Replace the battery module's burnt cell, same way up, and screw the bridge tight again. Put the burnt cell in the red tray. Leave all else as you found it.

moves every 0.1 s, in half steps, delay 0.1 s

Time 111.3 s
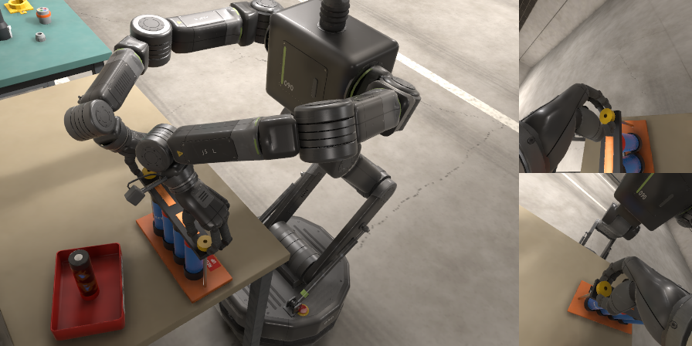C544 R452687441500600501592500539025t515529623i524567625m506568625r490540561l479540555e445634504 L489687392500600500420500560023t516472624i524435625m506433625r490460561l479460555e541610394

R502496502498612500500t501513497i499494499m500493498r500501497l500500498 L500494502500612500500t500482495l500500498
R500496500498614500500t502515496m500492498l500500498e462490606 L500496502500612500500t500481494i498508498m500509497r500499497l500499498
R500496500498614500500t502517495i499492498m500491497r500501498l500501498 L502496500500612500500l500499498
R500498500498614500500t502518495m499490497e479472601 L502496500500614500500t499484495i499508498e592512453
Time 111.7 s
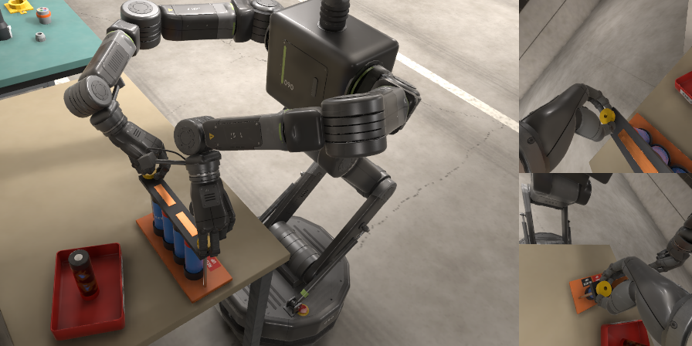C544 R452686441499600501593501463025t515529624i524568625m507569625r490541558l479540553e437632525 L489687392500600500486500599023t516472624i524435625m506433625r490459558l479459552e553605389

R500498500498608500500i499491497r500501499l500501499 L502496500500606500500t498486496i499506498m500507498r500499499l500499499
R500496498498600500500t501517495l500501499e499444560 L502496500500596502500t498484496i499507498m500508498
R500496498498590500500e510426538 L500496500500588502500t499481494i499509497m500509497r499499499
R498496500498578500500r499501499 L500496500500578502500r499499499e578540470
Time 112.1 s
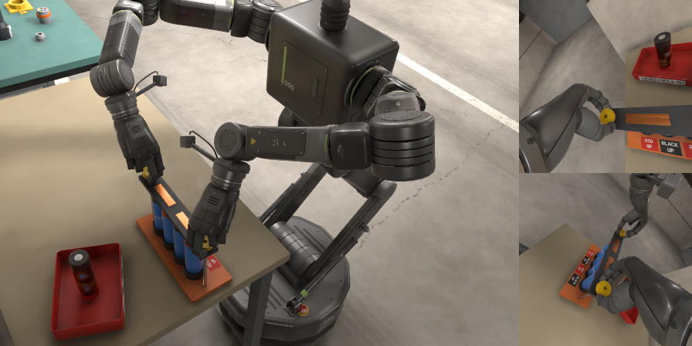C544 R452687441500600501545501411024t516529624i524567625m506567625r490542557l478541551e436622537 L489687392500600500555500584023t516472624i524435625m506433625r490458557l478458551e571609382

R498496500498568502500 L502496498500568502500t499480494i499510498m500511496
R498496500498562502500e529416484 L500496498500560500500t499486496i499506499m500509497r500499499
R498496500500560502500e529430476 L500496498500558500500t499483495i498507498
R498498500500562500500e515468481 L500496500500562500500t499481494i498508498m500510497
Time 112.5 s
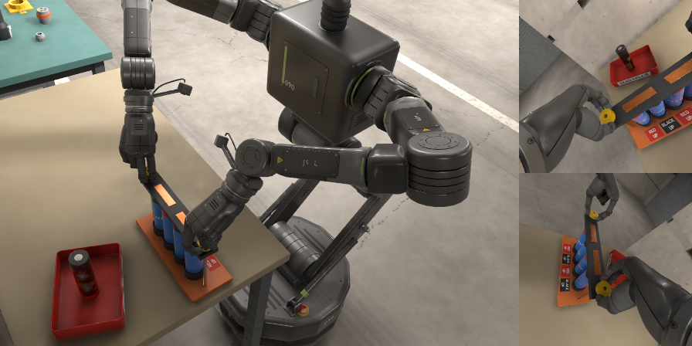C544 R453686441501600500499500400024t516529624i524567625m506567625r490543556l478542551e441606536 L489687392500600500587500549023t515473624i524436625m506434625r490457556l478458551e582615378

R496498500500566502500e497510488 L502498498500566500500t499478493i498509497m500511496
R496496500500570502500e487534487 L500498498500566500500
R494496500500572502500 L498496498500566500500t499479493e516534491
R494496500500572502500 L498496498500570500500e513560485
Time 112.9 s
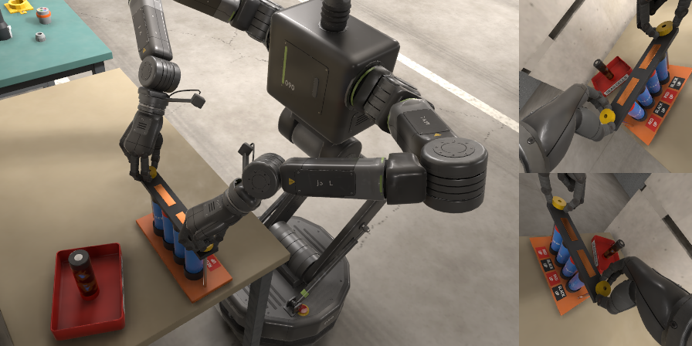C544 R453687441501600500461501408024t516529624i524567625m506567625r490543556l478542551e441609534 L489687392500600499599500511023t515472624i524436625m506434625r490457556l478458551e586616378

R494496500500572502500e509498451 L500496498502570500500e501572486
R494496500500578502500 L498496498502576500500e485576489
R494496502500588502500t499519494i498492498m500493497 L498496498500586498500e464582492
R494496502500598502500 L498496500500596498500
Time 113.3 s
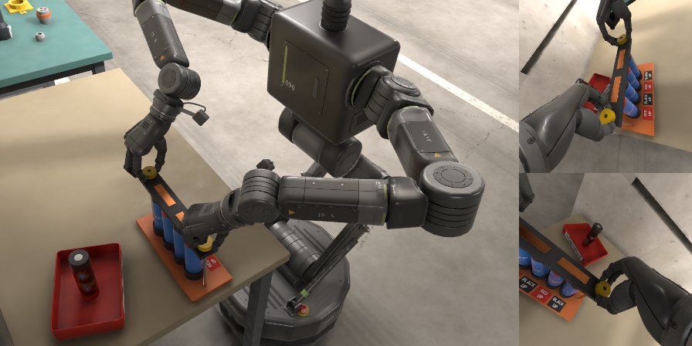C544 R453687441501600500417500444024t516528624i524567625m506566625r490543556l478542551e444609521 L489687392500600499590500456023t516472624i524435625m506434625r490457556l478458551e585633375

R494496502500606502500e533500414 L498498500502604498500
R494496504502612500500 L498498500502610498500
R494496504502614500500e538516418 L498498502502614498500t497480493
R494498506502614500500e540514424 L498498502502614498500e389500528
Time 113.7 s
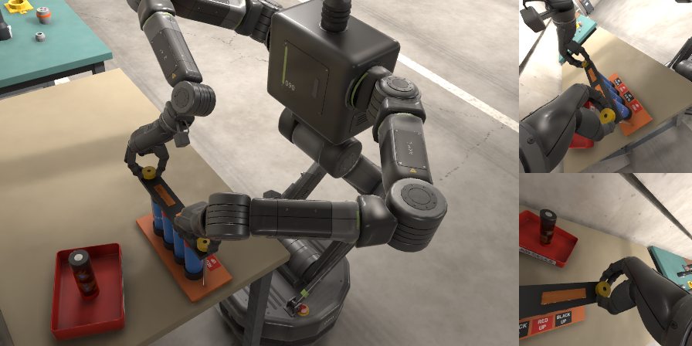C544 R453687440501600499401501514024t515527624i523566625m506566625r490543556l478542551e450611504 L489687391500600499538499407023t516471624i524435625m506433625r490457556l478458551e568639376

R496496506502616502500 L498496502500616498500
R496496506502616502500t503521494i499495499e531530442 L498496504500614498500e396488542
R496498508502616500500e531526450 L496496504500614498500e406472547
R498496508502604500500e524518461 L498496504498604498500e422458542
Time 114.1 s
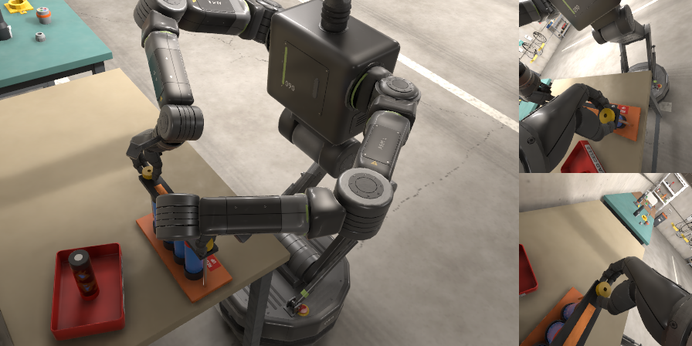C544 R452687440500600499441501580024t513527624i523565625m505566625r490543556l478542551e457615492 L489687391499600500460500408023t515471624i524434625m506433626r490457556l478458551e548636384

R498496506502566500500e517514475 L498496506498566498500
R500496506502528498500
L498496506500506498500
hold
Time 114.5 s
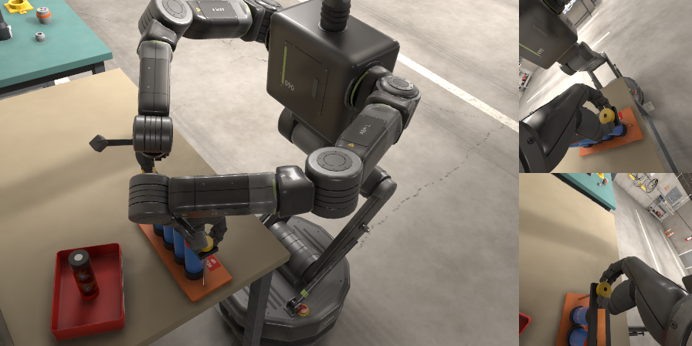C544 R452687440499600500476500597024t513527624i523566625m505567625r490543556l478542551e459617489 L489687391499600500429500430023t515471624i524435625m506433626r490457556l478458551e543632387

Lt497481494i499511497
Rt504519494 Lt497482494i499510497
R500496508502498500500t502509498i500497499m500497499 L498496506498498500500t499491498i499505499m500506498
R498496508502494500500t499500500i500501500m500501500 L498496506498494500500t501500500i499499500m500501500
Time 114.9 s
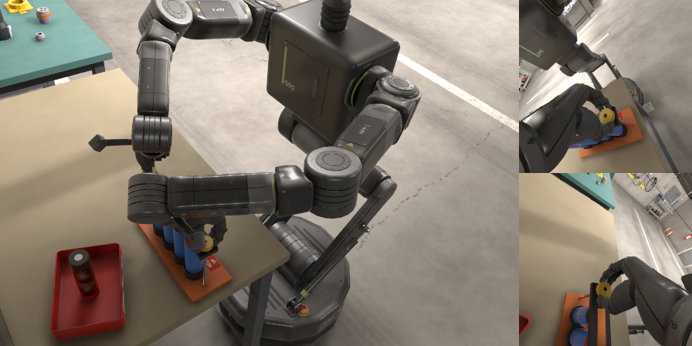C544 R452687440500600500476500597024t513527624i523566625m505567625r490543556l478542551e459617489 L489687391500600500428500431023t514471624i524435625m506433626r490457556l478458551e543633387

R498496506500486498500t500499500 L498496506500486500500t501501500i499498500m500499500
R500498506500474498500i500502500m500502500 L498496506500474498500t500501500i500498500m500499500e508498496
R502498504502446498500t500500499i500503500m500503500 L500498504500446498500t500502500i500498500m500498500
R502498504502412500500t500499499i500504500m500504500 L500498504500412500500t500503500i500498500m500497500e558500469
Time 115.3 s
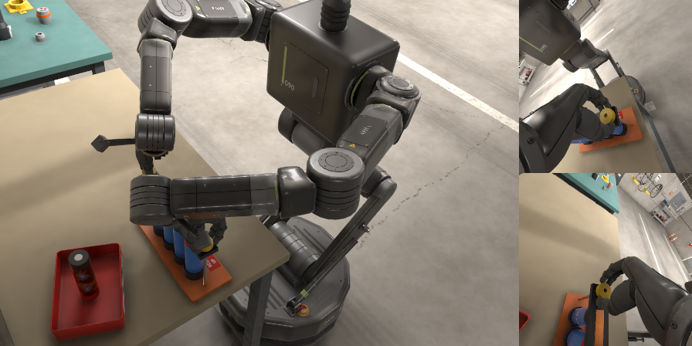C544 R452687440500600500463500593030t513524625i523567625m505569625r490543556l478542551e458615491 L489687392500600500438500422028t515473624i524431626m506430626r490457556l478458551e546632385

R502498504500390500500t501497499i500504500r500498503l500500502 L502496502500390500500t500505500i499496500m500496500r500501502l500500502
R504496504500382500500t502497500r500498506l500499503e479456553 L502494504500380500500m500498499r500502506l501502505e602496458
R502498504500382498500m501501501r500498506l501497504e466474566 L502496506500380500500t500503500i500498500r500501504l500501503
R500498504500382500500i500501501r500500502l501498505e452494581 L502496504500382500500r500501502l501502505
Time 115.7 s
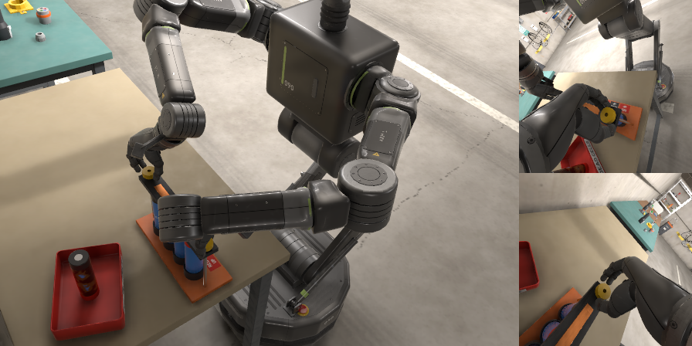C544 R452687440500600500409500542037t514520624i523572625m505572625r490540560l478541554e454607502 L489687391500600499509499400036t515478624i523427626m506427625r490459560l478459554e565632378

R500498504500384500500t500501500r500500502l500500503 L500496504502382502500r500500502
R500498502500386500500r500500502l500501503 L500498504500384502500e596472491
R500498502500394500500l500500502 L500498504500394502500r500500502l500500502
R500498504500412500500r500500502 L500496504500412502500r500500502e548454505
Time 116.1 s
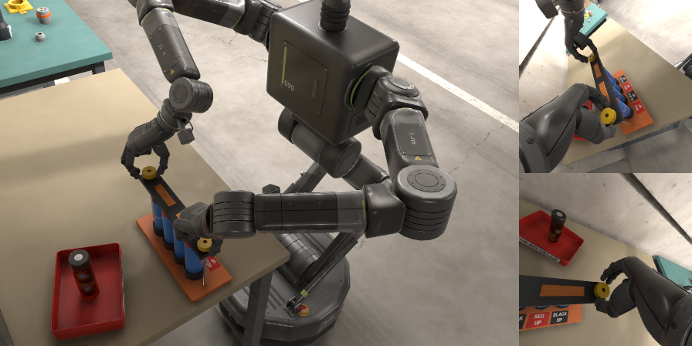C544 R452686440500600500407500463037t515521624i523573626m506573626r490540564l478540558e445607519 L489687391501600499579499438037t515479624i524427626m506427625r490459562l479461558e583626375

R500500504500424500500r500500502 L500500504500422502500r500500502
R498498502500428500500l501500501e483510559 L500498502500428500500r500500502e513444513
R498498502498432500500 L502498504502430500500e505460510
R500498502498434500500 L502496504500432500500r500501501e498486504
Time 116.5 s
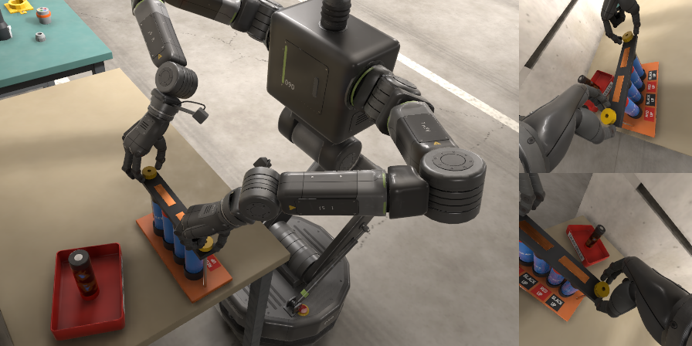C544 R452687441500600501440500420037t515521624i523573626m506573626r490540566l479539559e441610531 L489687391500600500599499487037t515479624i524427626m506427625r490459565l478461559e587617377

R502498502500432498500 L500496504500432500500e494514496
R500500504502432498500 L500498502500432500500r500500501e486530493
R498498502500434500500 L498498500500432502500e479538491
R500498502500434500500 L498496500498432502500e470532494
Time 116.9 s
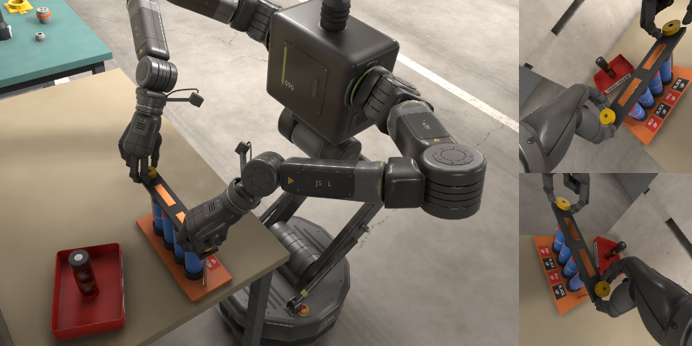C544 R452687441500600501483501401037t515521624i523573626m506573626r490540566l479539560e439612537 L489687392501600500594499534037t515479624i524427626m506427625r490460566l478461559e585622376

R500498502500434500500 L500496502500432500500
R500498502500430500500e484558501 L500498502500430500500
R500496502498424500500 L498496502500426500500
R502498502498418500500 L500498502500420500500
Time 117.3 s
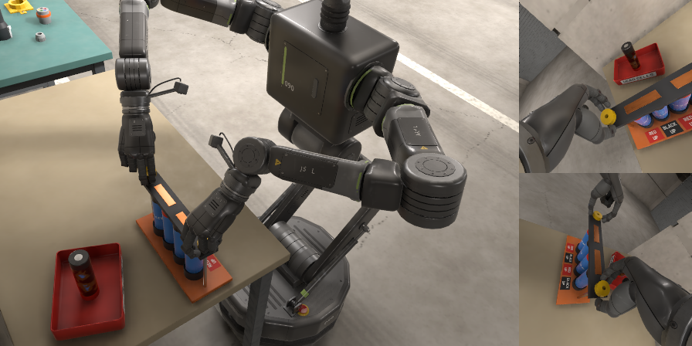C544 R452686441500600501529501404037t515521624i523573626m506573626r490540566l479539560e436622538 L489687392500600500568500574037t515479624i524427626m506427625r490460566l478461559e575622377

R502500504500408500500 L502500502500408498500e411486523
R502498502500394500500e504548428 L502498502500396498500e402478533
R502498500500384500500 L500496502500386500500
R502498500500380500500e526522390 L502498502500382500500e402484543
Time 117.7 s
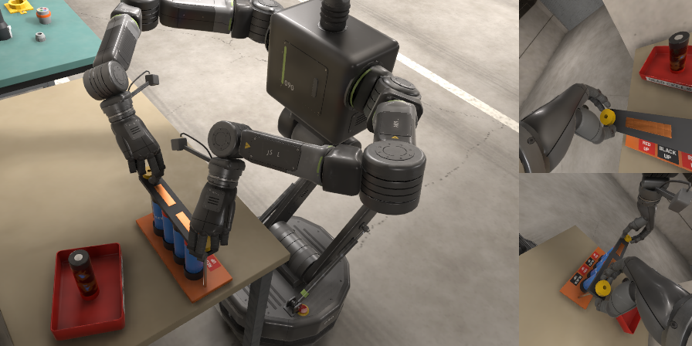C544 R452687441500600500582500443037t515521624i523573626m506573626r490540566l479539560e437633525 L489687392500600500508500600037t515479624i524427626m506427625r490460566l478461559e557620382

R504498500500380500500 L504500502500380498500e411470553
R504496500500380500500 L502496500498380498500e419460558
R502498502500380502500 L502496502500380500500e433470554
R502498502502386502500 L502496502500386500500e450488541
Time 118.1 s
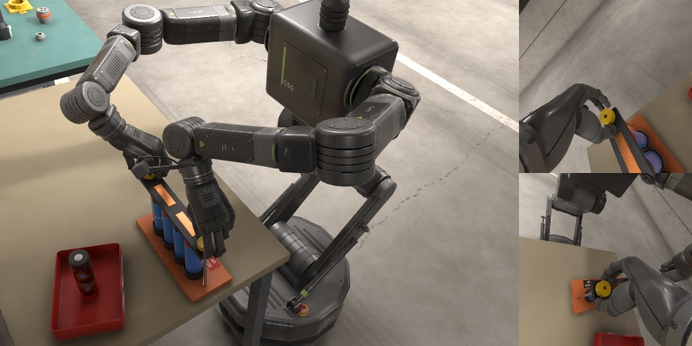C544 R452686440501600499597499523037t515521624i523573626m506573626r490540566l479539560e445634503 L489687392500600500431500573037t515479624i524427626m506427625r490460566l478461559e541614393

R502498502502422502500 L502496500500424500500
hold
L502498502500494500500
R498498504500500504500 L500498504
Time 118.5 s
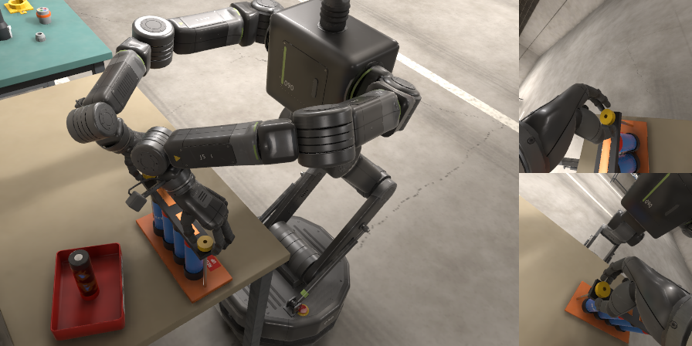C544 R452687440501600500578499563037t515521624i523573626m506573626r490540566l479539560e450634496 L489687391500600500407500536037t515479624i524427626m506427625r490460566l478461559e537614395

hold
hold
hold
R502498502500504500500t500501501i500496500m500497500 L502498502500504500500t500498500i500503500m500502500
R502498502500506500500t500507501i500494500m500491500 L502498502500508500500t500493500i500508500m500507500
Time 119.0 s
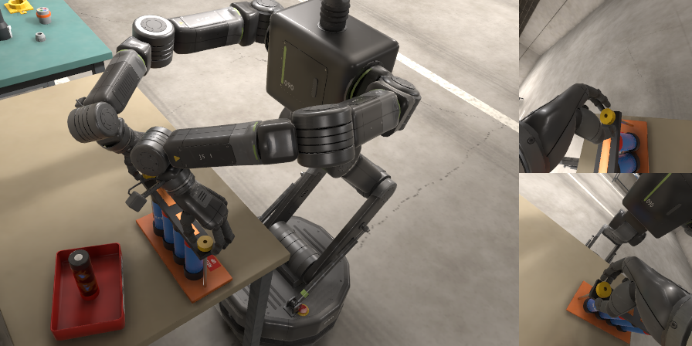C544 R452687441500600500578500562037t515521624i523572626m506572626r490540566l479539560e450634496 L489687392500600500407500536037t515479624i524427626m506427625r490460566l478461559e537614395

R502498504500506500500t500511500i500493499m500494499 Lt500495500i500505500m500505500
Rt500506500i500493500m500499500 Lt500494499i500503499r500500499
R500498502t500501499i500498499m500497499 Lt501488497i499505498m500504498r500500497l501500498
R500498502500506500500t501509498i500496499m500493498r500500499l500500499 L502498502500506500500t502480494i499509497m500507497
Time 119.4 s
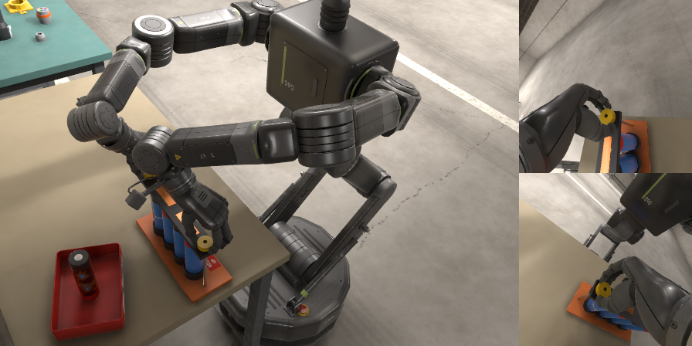C544 R452687441500600500580500560026t514527625i524566626m506569626r490540566l479539560e450634497 L489687392500600500408500539027t515474624i524433625m506432625r490460566l478461559e538614395

R502498502500540500500t502517495i499493497m499489496r500500497l500500497 L502496502500540500500m500508497r500500497l501500497
R502498502500578502500t503521493i498490497m499488495e465504556 L502496500500578502500t502481494i499510497m500508497r500500497e526472493
R502498502498602500500i498490497m499487495r500500497l501500497 L502496500498602502500r500500497l500500498
R502498502498610500500r500500497e453496599 L502494500498610500500r500500497l500500498
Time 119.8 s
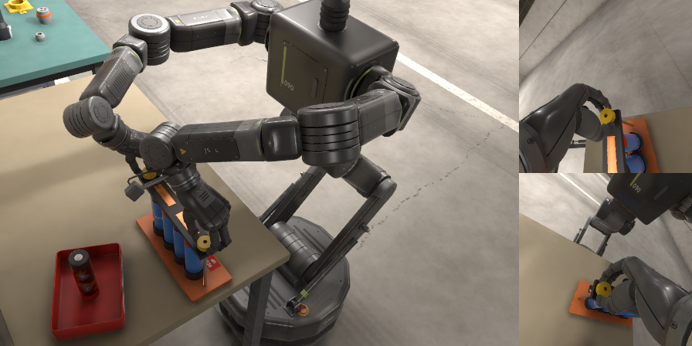C544 R452687441499600501596500528023t515529624i524565625m506567625r490540563l479539557e444635506 L489687392500600500427500569024t515472624i524434625m506434624r490460562l479461556e542610393

R502498502498614500500l501501498 L500496500500612500500i498509498m500507498r500500497l500499498
R502498500500614500500t501520494r500500497l500500498 L500496500500614500500
R500498500498614500500e476478603 L502496500500612500500r500499498l500499498e582488465
R500498500498612500500r500501497l500500498 L500496500500610500500
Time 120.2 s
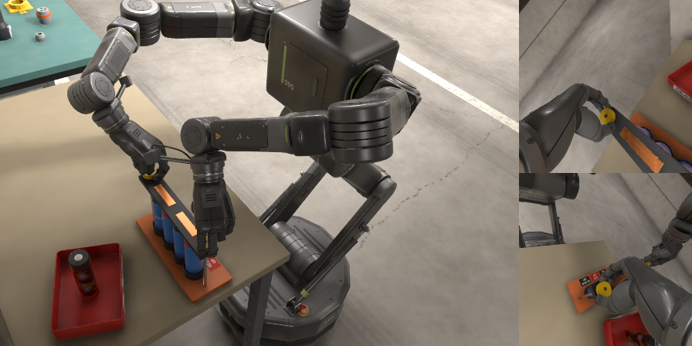C544 R452687441500600501588501452023t516529624i523565625m506567625r490540560l479540554e436632527 L489687392500600500498500600024t515472624i523434625m506434624r490460559l479460553e556606387

R500498500498602500500e496450572 L500496500500602502500e594524459
R498498500498592500500 L500496498500592502500t501481494r499499498l500499499
R498498500498582500500m500488496r500501499l500501498e515416523 L500496498500582502500
R498498502498572500500 L500496500500570500500
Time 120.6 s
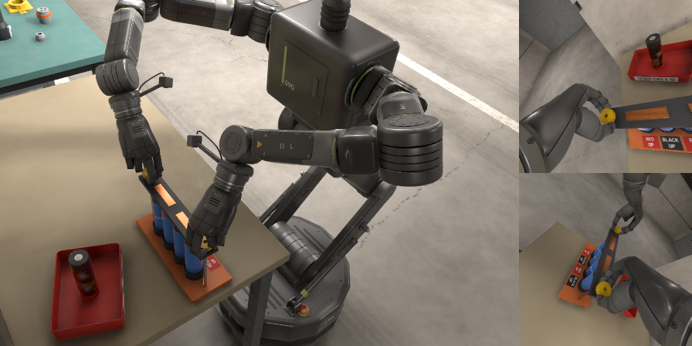C544 R453687441500600500537500407023t516529624i524565625m506567625r490541557l479540553e437620538 L489687392500600500562500578024t516473624i523434625m506434624r490458557l478459552e574611380

R498498502500566502500 L500496500500564500500t500480494r500498499l500500499
R498498502500562502500t500520493r500501499l500501500 L498496500500562500500
R498498502502562502500e517460481 L498496500500562502500
R498500502500566500500e497508490 L500496500500564500500
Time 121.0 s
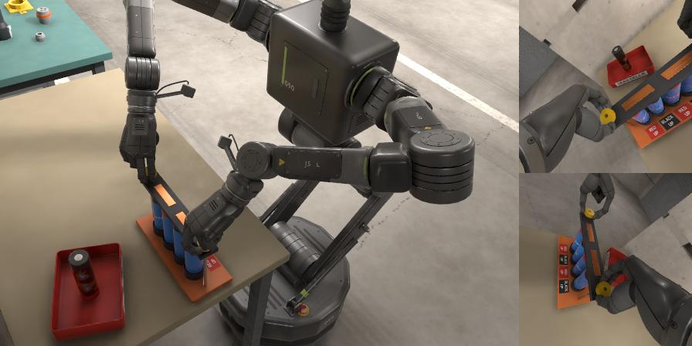C544 R453687441500600500493500400023t516529624i524565625m506567626r490542556l478541551e442606535 L489687392501600500591500543024t516473624i523434625m506434624r490457556l478458551e583614378

R496498502500570500500e485538491 L498498500500566500500
R496498504498572500500e487538481 L498496500500568500500e520528493
R496498502500572502500 L498496500502570500500e515556485
R496498502500572502500 L498496500502570500500e505576482
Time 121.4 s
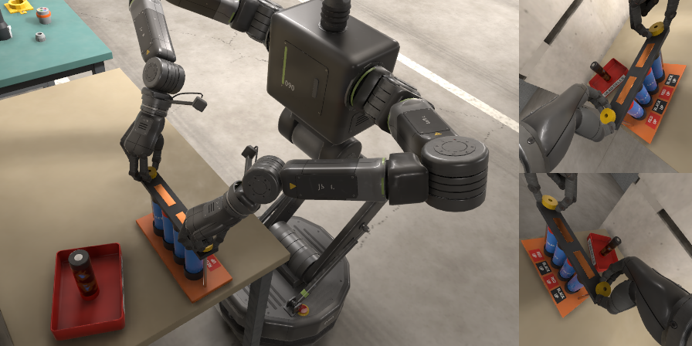C544 R453687441501600500453500412023t516529624i524565625m506567626r490542556l478542551e440611533 L489687392500600499600500503024t516472624i523434625m506434624r490457555l478458551e587616378

R496498504500574500500 L498496502502572500500t499481494e491582486
R496498504500582500500 L498496502500582500500e473578491
R496498504502592500500 L498498502502592500500
R496498504502604500500t499520494r499501500 L498498502502604500500
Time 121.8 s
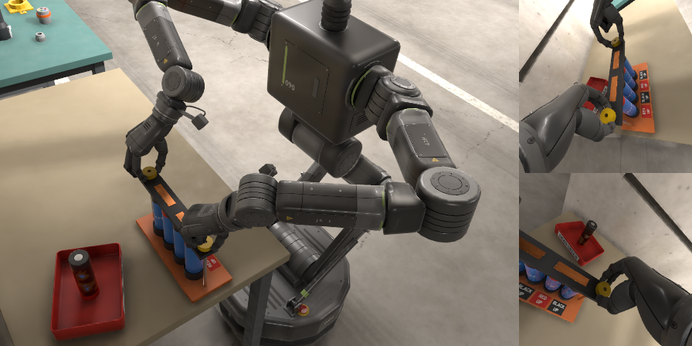C544 R453687440500600499411500454023t516528624i524565625m506567626r490542556l478542551e444610518 L489687392500600499584499446024t516472624i523433625m506434625r490457555l478458551e583634375

R496498506502610500500 L498498502502610498500
R496498506502612500500e539516414 L498496504502612498500t497482494i499511497
R498498506502614500500e544510420 L498498504502614498500e387504524
R500498506502616500500 L498498504500616498500e388490534
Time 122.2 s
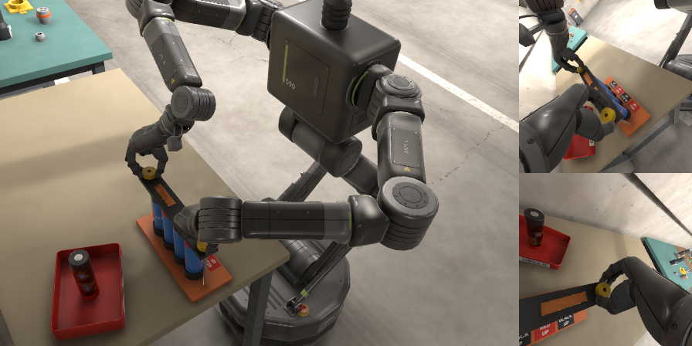C544 R452687440500600499404501527023t515527624i523563625m506566625r489543556l478542551e451612501 L489687391499600500525500403023t516471624i524433625m506433625r490457555l478458551e564638377

R500498506502616500500i499493498m500491496 L498496506500616498500
R502498508502614500500e531524448 L498496506500614498500e402488545
R502498508502612500500e532514456 L498496506500612498500t500483495m500509497e414468547
R502496506500580500500e523506473 L500496506498580498500
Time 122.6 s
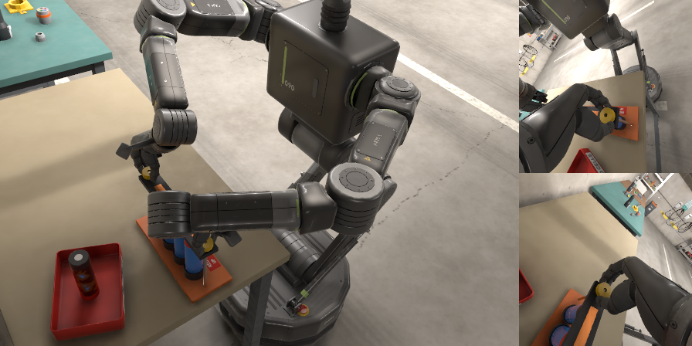C544 R452687440499600500452500588023t514527624i524563625m507566625r489543556l478542551e458616491 L489687391499600500448500414023t514471623i524433625m506433625r490457555l478458551e546634385

R502496504500538498500 L500496506498538498500
hold
Rt502522493m499490496
L500496504500500498500
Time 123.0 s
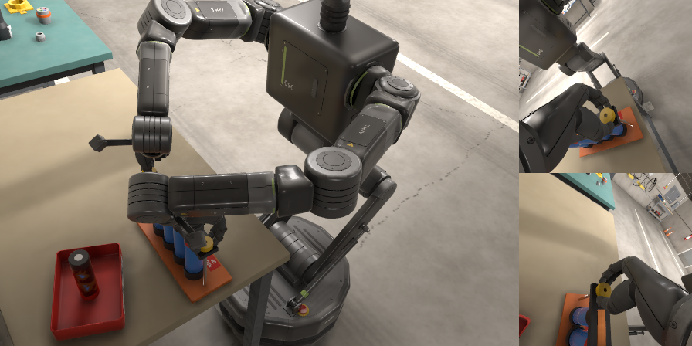C544 R452687440499600500476500597023t513527624i524563625m507566625r489543556l478542551e459617490 L489687391499600500428499431024t514471624i524433625m506433625r490457555l478458551e543633387

hold
hold
R504498506500496498500t501514497i499496499m500494498 L500496506500498500500t501489497i499506498m500506498
R504498506500492498500t500502500i500499500m500499500 L500496504500492500500t500498500i500501500m500501500
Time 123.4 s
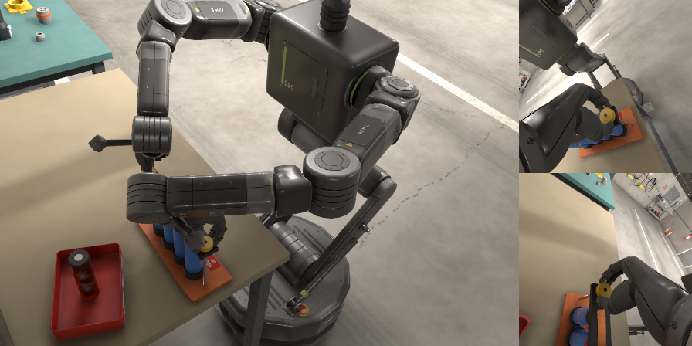C544 R452687440499600500476500597023t513527624i524563625m506566625r489543556l478542551e459617490 L489687391500600500428500431024t514471624i524433625m506433625r490457555l478458551e543633387

R504498506500482498500t500499500i500501500m500501500 L502496504500480500500t500501500i500499500m500499500
R502498504500466498500t499499500i500502500m500502500 L502496504500464500500t500501500i500498500m500498500e517498489
R502498504500432498500t499499500i500502500m500503500e497472516 L502498504498434500500t500501500i500498500m500498500
R502498502500400498500t499499499i500503500m500503500 L502498502498402500500t500501500i500497500m500497500
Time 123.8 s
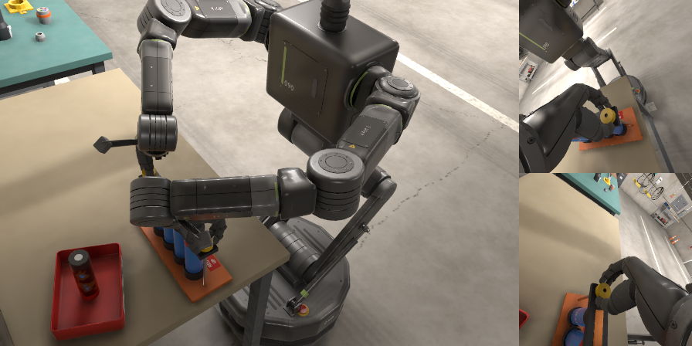C544 R452687441500600500459500591028t514524625i524565625m506568625r489543556l478542551e458614492 L489687392500600500442500418028t513474624i524431625m506431625r490457555l478458551e547632385

R504498504502384500500t499496499i500506500m500505500r500499502l500499502 L502496502500384500500t500503500i500497500e592502459
R504498504502380500500t500497499i500506500r500498504 L502496504502380502500
R502498504500382500500t501498500m500502500r501497504l501498505e460484570 L500496504500382502500t501503500m500499500r500501502l500501501e608492468
R500498504500382498500t501500500r500499505l501499503 L500498504500382502500t501502500m500499500r500502506l501502505
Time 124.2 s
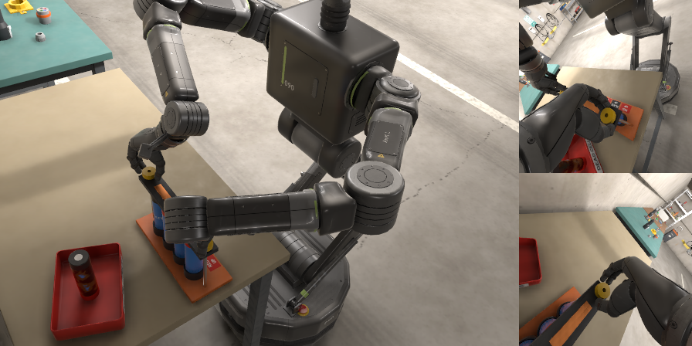C544 R452687441500600500406500534037t514520624i524571625m506573626r490541559l478541553e453607503 L489687392500600500517500401034t513477624i524428625m506428625r490457556l478458551e567632377

R500498502500384498500r500500504l500501503 L498498502500382500500t501502500i500499500r500502504l501501504e599480485
R500496502500388500500r500500504l500500503 L500496502500386502500r500501506l501501506e590460495
R500498502498400500500r500500502l500500502 L502498502500400502500r500501505
R500494502498416500500r500500502 L500494504500416504500r500501505l500501504e540448508
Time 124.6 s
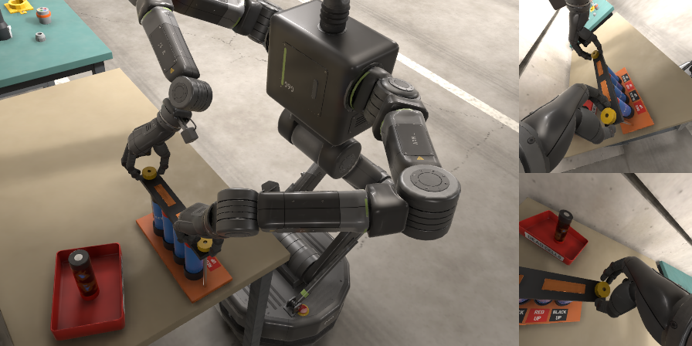C544 R452687441500600501410500457038t515520624i524572625m506573626r490540565l478540558e444607520 L489687391501600499582499443036t514479624i524427625m506428625r490459563l479461557e584625376

R500504504500426500500l501499501 L502502504500424500500r500500502
R498500502500430500500 L500496502500428500500r500500501
R498498502500432500500e487510551 L500496504500432500500e502476506
R500498504500434498500 L500498506500432500500e498506498
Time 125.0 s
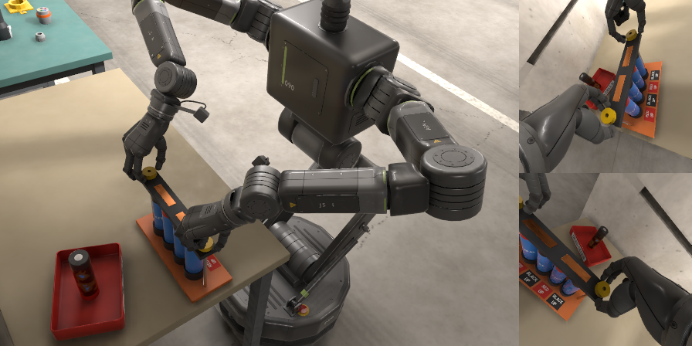C544 R452687441500600501444500417038t515520624i524572625m506573626r490540566l479539559e441610532 L489687391501600500600499493037t514479624i524427625m506428625r490460566l478461560e587617377

R500498502500434498500 L500498502500432500500e496526492
R500498502500434500500 L500496500500432502500e484534493
R500498502500434500500 L498496500500434502500e476534493
R500498502500434500500 L498498500500434502500
